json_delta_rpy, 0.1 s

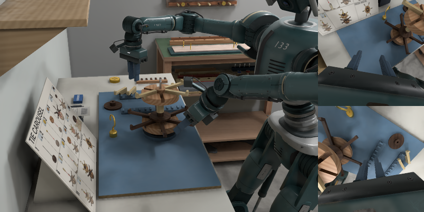R 518 -321 189, 0 1 -100, 56 -83 -1, 20. L 446 113 196, 43 -47 -78, -74 -67 -1, 52. Base. Camera 759 1068 756, -22 -87 -44, -97 24 1

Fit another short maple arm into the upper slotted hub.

{"right": {"position": {"x": 2.5, "y": -21.0, "z": -9.2}, "rotation": {"roll": 0.1, "pitch": 0.0, "yaw": 1.0}}}
